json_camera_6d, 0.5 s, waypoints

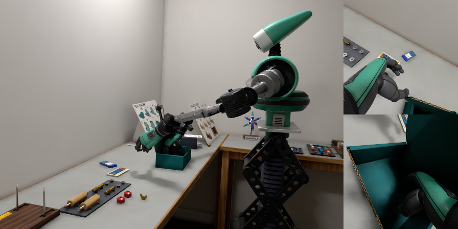R 15 235 1745, 16 96 24, -94 22 -27, 41, tips 15 18 124, 24 73 125, 7 75 125, -10 40 66, -21 39 60. L -124 151 1561, -13 55 83, 90 -28 33, 45, tips 15 -17 125, 23 -77 126, 6 -77 126, -10 -41 66, -21 -39 60. Base. Camera 1292, 5 -99 -14
{"right": {"position": [0.015, 0.235, 1.745], "rotation": [0.309, 0.182, -0.934, -0.938, 0.223, -0.267], "gripper": 0.041, "thumb": [0.015, 0.018, 0.124], "index": [0.024, 0.073, 0.125], "middle": [0.007, 0.075, 0.125], "ring": [-0.010, 0.040, 0.066], "little": [-0.021, 0.039, 0.060]}, "left": {"position": [-0.124, 0.151, 1.561], "rotation": [-0.408, -0.790, 0.459, 0.904, -0.277, 0.327], "gripper": 0.045, "thumb": [0.015, -0.017, 0.125], "index": [0.023, -0.077, 0.126], "middle": [0.006, -0.077, 0.126], "ring": [-0.010, -0.041, 0.066], "little": [-0.021, -0.039, 0.060]}, "base": [0.000, 0.000, 0.000]}

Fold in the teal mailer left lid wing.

{"right": {"position": [0.020, 0.254, 1.750], "rotation": [0.310, 0.194, -0.931, -0.930, 0.267, -0.254], "gripper": 0.054, "thumb": [0.015, 0.018, 0.124], "index": [0.027, 0.100, 0.124], "middle": [0.007, 0.075, 0.125], "ring": [-0.010, 0.040, 0.066], "little": [-0.021, 0.039, 0.060]}, "left": {"position": [-0.073, 0.150, 1.572], "rotation": [-0.296, -0.844, 0.446, 0.941, -0.180, 0.285], "gripper": 0.047, "thumb": [0.015, -0.015, 0.125], "index": [0.023, -0.077, 0.126], "middle": [0.006, -0.077, 0.125], "ring": [-0.010, -0.041, 0.066], "little": [-0.021, -0.039, 0.060]}, "base": [0.000, 0.000, 0.000]}
